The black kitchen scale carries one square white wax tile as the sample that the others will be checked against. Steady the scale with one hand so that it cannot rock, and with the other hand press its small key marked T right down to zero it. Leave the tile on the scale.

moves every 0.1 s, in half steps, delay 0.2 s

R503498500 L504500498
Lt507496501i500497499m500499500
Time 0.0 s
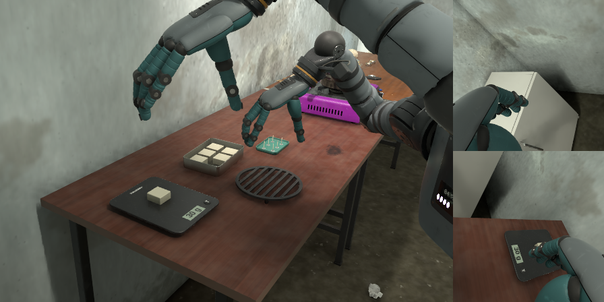C525 R531591458500600500402500478096t515488623i521606624m504606625r487607622l472604602e597587488 L490546377500600500598500522096t515512623i521394624m504394625r487393622l472396602e556528338

Lt537474501i501491496m500491499r500496499
Lt558443487i503475486m500478495r498487495l497496497
Lt551418467i505469479m500461483r496472485l494491493
R503500497 Lt512411453i505470475m500464479r496469480l490484486
Lt487437463i503485485r497478484l491484485
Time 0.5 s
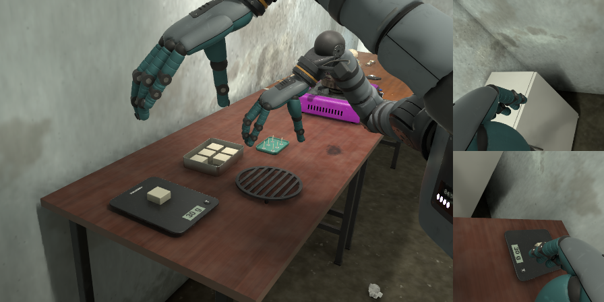C525 R531591458500600500402500478096t515488623i521606624m504606625r487607622l472604602e597587488 L490546377500600500598500522083t563477620i523379617m504378623r486385619l471395602e556528338

Lt479467480i501496496m501491491r499491492l494492492
Lt487489495i501498498m501499499l497497497
Lt495503506i501507506m500530519r500513510l499501500
Lt491511513i502519515m500586516r503561520l502525513
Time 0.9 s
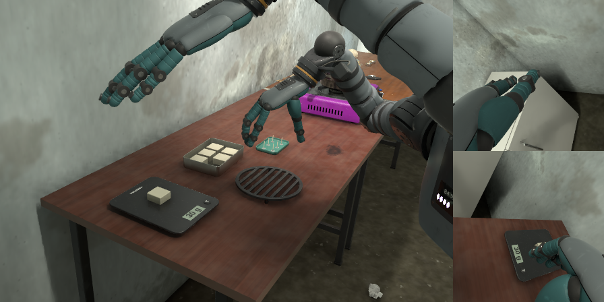C525 R531592458500600500402500478096t515488623i521606624m504606625r487607622l472604602e597587488 L490546377500600500598500522031t561400577i526360601m504348603r483358601l462382591e556528338

Lt484517516i502528519m501607475r506598491l512567505
Lt475518512i502520513m501579445r507587450l517578471
Lt482513506i500513507r504544439l511552450
Lt489504500i500506502l506515460
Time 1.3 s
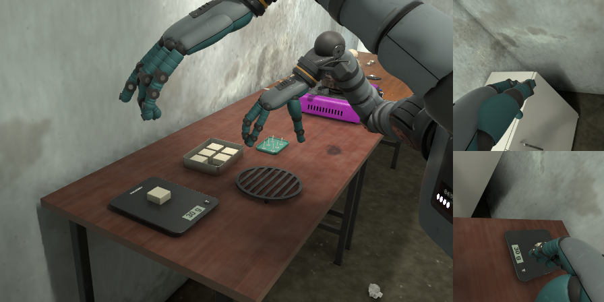C525 R531592458500600500402500478096t515488623i521606624m504606625r487607622l472604602e597587488 L490546377500600500598500522000t547412592i529381617m505448605r488440611l471429605e556528338

Lt498503501m500500493r500499488l503499483
Lt500502500i500501500m500499495l501499495
Rt507504501i500503499m500501500 Lm500499495
Rt537527501i501509496m500509499r500504499 Lm500499497l500500499
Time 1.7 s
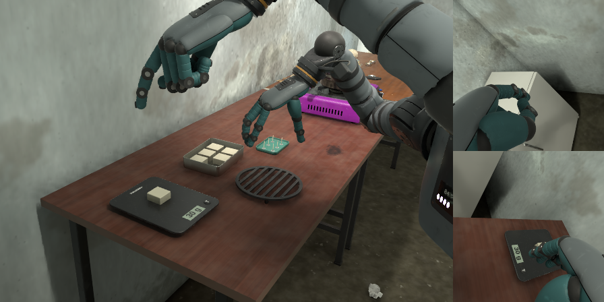C525 R531592458500600500402500478096t515488623i521606624m504606625r487607622l472604602e597587488 L490546377500600500598500522000t532420594i529391621m505461568r490462559l478463556e556528338

Rt558557487i503525486m500522495r499513495l497504497
Rt551582467i505531479m500539482r497528485l494509493
Rt512589453i505530475m500536479r495531480l490516486
Rt487563463i503517483l491516485
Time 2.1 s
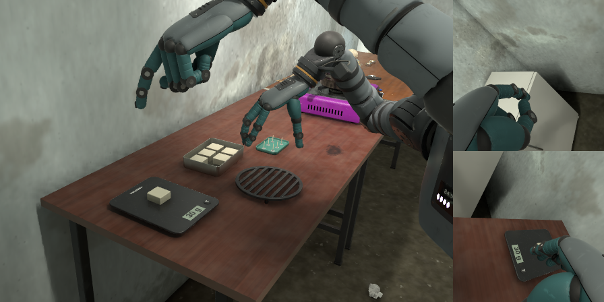C525 R531592458500600500402500478083t563524620i523621617m504622623r487615619l471605602e597587488 L490546377500600500598500522000t533422595i529390621m505460564r490462559l478462555e556528338

Rt479533481i501504496m501508493r498509492l494508492
Rt486510496i499498502m501499501l497503497
Rt495495505i493475519m500478514r501488509l499499500
Rt492479512i490441528m499425517r502448520l502477512
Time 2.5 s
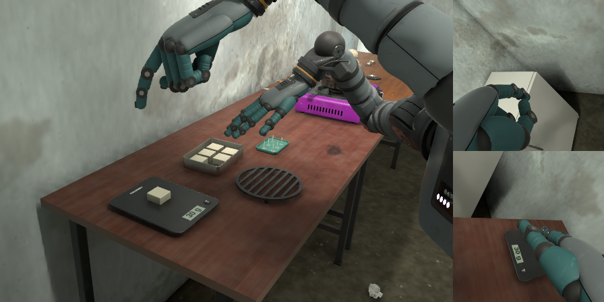C525 R531592458500600500402500478031t562600576i526641601m504652604r483642601l462618591e597587488 L490546377500600500598500522000t533422595i529390621m505460564r490462559l478462555e556528338

Rt484465511i492420521m501400482r506409497l510437506
Rt471456501i497435507m502420456r507414459l515424477
Rt473464493i500465498m503464455r504451450l513446458
Rr502487468l508482463
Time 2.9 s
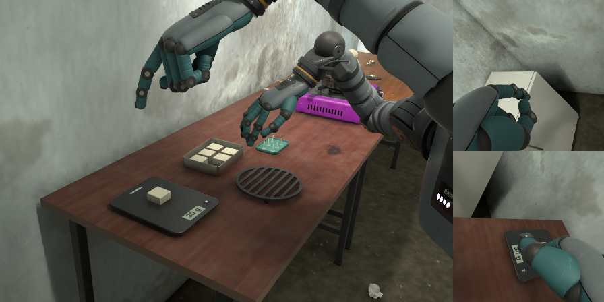C525 R531592458500600500402500478000t547577588i516574629m504561609r487568614l468574605e597587488 L490546377500600500598500522000t533422595i529390621m505460564r490462559l478462555e556528338

Rt491489498i500496499m500499494r501499491l503499483
Rt496497499m500500498r500500494l501501494
R496500499500502503500t498498499 L502510510500506503500
R486504504499504504500t498498499i501497499m500500499 L503524528502514504500e498502496
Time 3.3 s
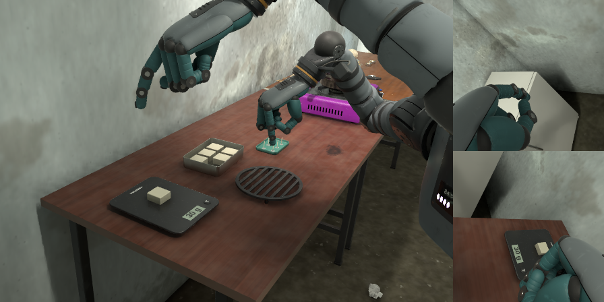C525 R531592458500600500402500478000t524546582i516552626m506544575r490540570l478538561e597587488 L490546377500600500598500522000t533422595i529390621m505460564r490462559l478462555e556528338

R475510505498508506500t498498499 L502544548503522505500e498502493
R465514508497512510500t498499499 L504560565502528507500e490514497
R462516508497512513500 L502570574501534508500
R461518510498512512500 L502572574502536510500
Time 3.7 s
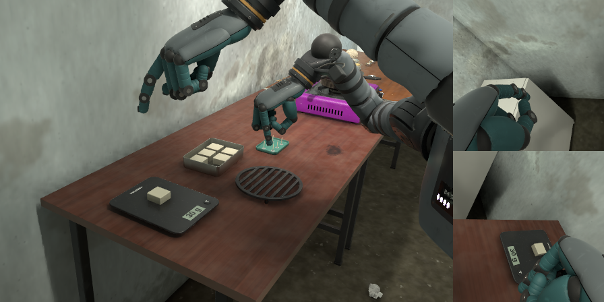C525 R526593459496600499402496483000t522544581i518548625m506544574r490540566l478539560e597588488 L490553386497600501600503509000t533422595i529390621m505460564r490462559l478462555e555529336

R461518510497512510500 L502574571505534509500
R462518508496512512500 L500574570505534509500
R462520508497514513500 L503576567504534508500
R462520508497514513500 L502578564504534508500e483546517
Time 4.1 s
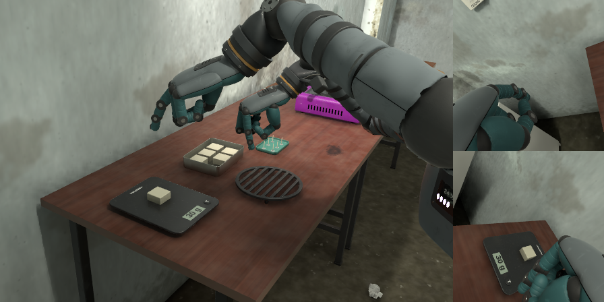C525 R517597461488599497401488492000t521544580i518548625m506544574r490540566l478539560e598589487 L490570402491599505598510483000t533422595i529390621m505460564r490462559l478462555e550538337

R462520508497512513500 L502582561502536510500e485552519
R464522509497512510500 L500584557504536511500e483566517
R465524508497512510500 L501588552505534509500
R467526506497512513500 L500592544504534508500
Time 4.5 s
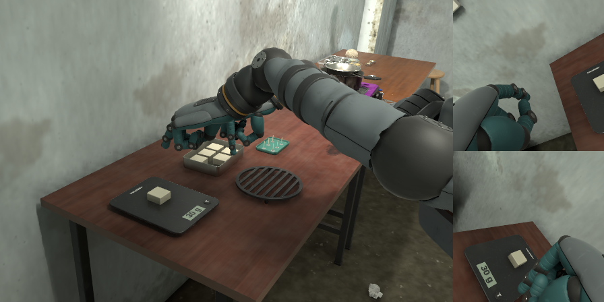C525 R507603464479598496402479502000t521544580i518548625m506544574r490540566l478539560e597589487 L490588417487599510589516457000t533422595i529390621m505460564r490462559l478462555e546550341

R471526505497512513500 L502590535502532510500
R476528504497512510500e498504499 L501586524502530510500e498576512
R485526503498510509500e501504498 L501572514504526508500
R493522502499508507500 L502556504503518505500
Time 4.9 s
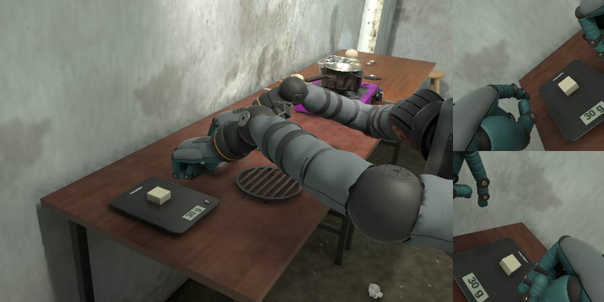C525 R499609466471596496405471512000t521544580i518548625m506544574r490540566l478539560e597591487 L489608428484597516574523436000t533422595i529390621m505460564r490462559l478462555e545566344

R500514500 L503534500502510504500
R501504498 L504514498
R501500498499500502500
L503498497500500500500
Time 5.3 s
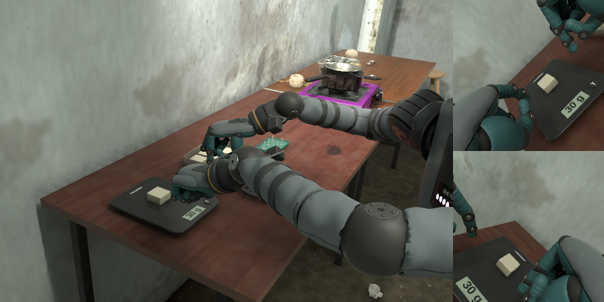C525 R497613466467594497407468517000t521544580i518548625m506544574r490540566l478539560e598592486 L489619429482597519564526428000t533422595i529390621m505460564r490462559l478462555e545573343

hold
hold
hold
R504498498
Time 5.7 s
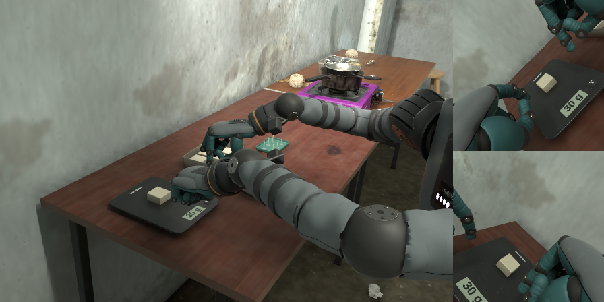C525 R497613466466594496407467517000t521544580i518548625m506544574r490540566l478539560e598592486 L489619429482597519564526428000t533422595i529390621m505460564r490462559l478462555e545573343

R505496497 L507496498
hold
hold
hold
R503504500 L504504498
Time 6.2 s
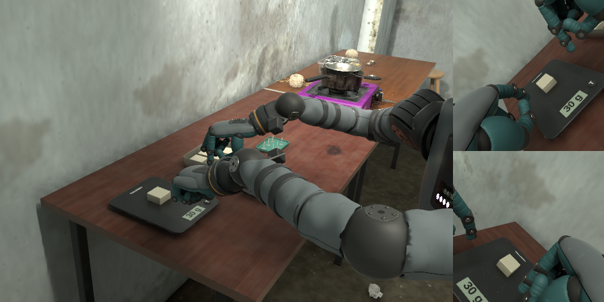C525 R497613466466594496407467517000t521544580i518548625m506544574r490540566l478539560e598592486 L489619429482597519564526428000t533422595i529390621m505460564r490462559l478462555e545572343

R503516500e496514502 L504516498e501520506
R501532498e496532502 L504532498e501538506
R501542498e497540500 L503542497e501544506
R503542497e498540499 L501544498e501542506
R504536498e497538500 L504538498e501540506
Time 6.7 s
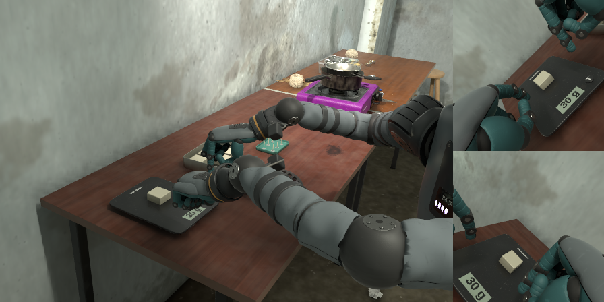C525 R497618466466594496407467517000t521544580i518548625m506544574r490540566l478539560e598598486 L490624429482597519564526428000t533422595i529390621m505460564r490462559l478462555e545579343

R503522500e496530502 L506522499e499530504
hold
hold
hold
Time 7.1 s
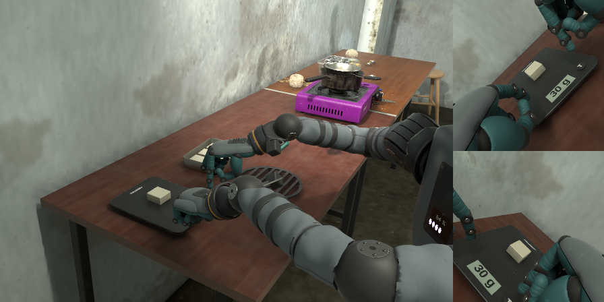C525 R497626466466594496407467517000t521544580i518548625m506544574r490540566l478539560e598605486 L490632429482597519564526428000t533422595i529390621m505460564r490462559l478462555e545585343

hold
hold
R501506498 L501514498
R500512500 L500530500e507534511
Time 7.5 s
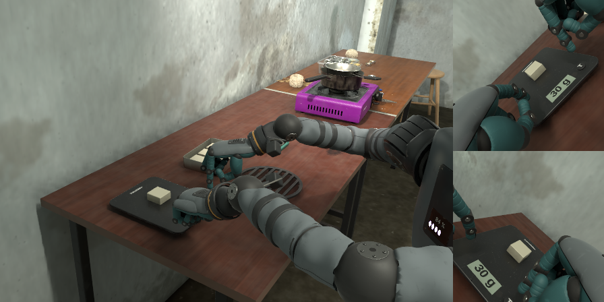C525 R497625466466594496407467517000t521544580i518548625m506544574r490540566l478539560e598605486 L490631429482597519564526428000t533422595i529390621m505460564r490462559l478462555e545585343

R500514500 L499534502e507538516
R500514500 L497532500
R499512502 L500524500500500500500
R500510500 L504518498
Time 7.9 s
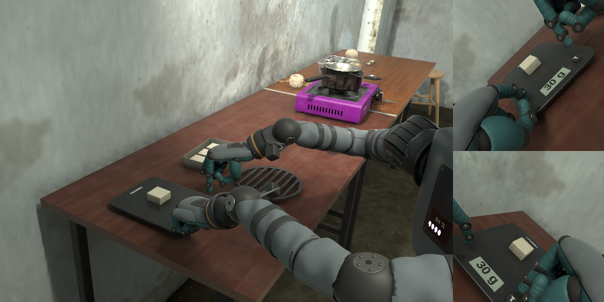C525 R497629466466594496407467517000t521544580i518548625m506544574r490540566l478539560e598605486 L488638429483597519564526428000t533422595i529390621m505460564r490462559l478462555e547591345

R500508500 L504514498
R500506500 L503512497
L503510497
Li500503501
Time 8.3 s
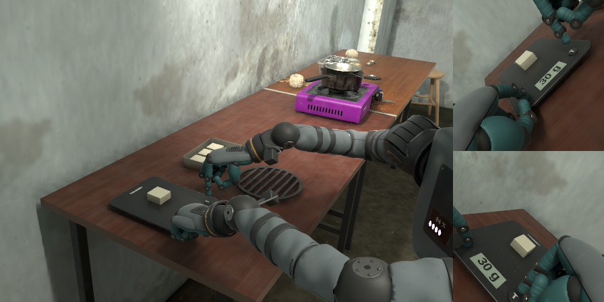C525 R497631467466594496407467517000t521544580i518548625m506544574r490540566l478539560e598606485 L489641430482596520564527428000t533422595i529388620m505460564r490462559l478462555e547593345

R501500498
R501500498 Li500504502
R501500498
R501508498
R503516500 L504508498i499504502
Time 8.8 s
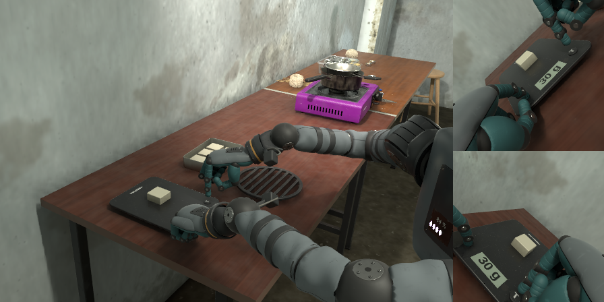C525 R496631467466594496407467517000t521544580i518548625m506544574r490540566l478539560e598606485 L488641430482596521564528428000t533422595i529388621m505460564r490462559l478462555e547593345

R503518500
R503516500 Li499505502
R501514498
R501512498i500498500
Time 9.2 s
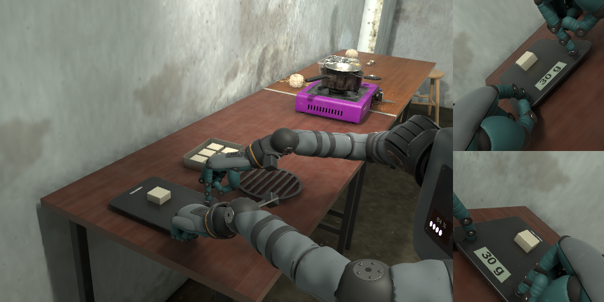C525 R496635467466594496407467517000t521544580i518548625m506544574r490540566l478539560e599607485 L488641430481596521564528428000t533422595i529389621m505460564r490462559l478462555e547593345

hold
R503508500
Ri499501500 Li500505502
R503508500
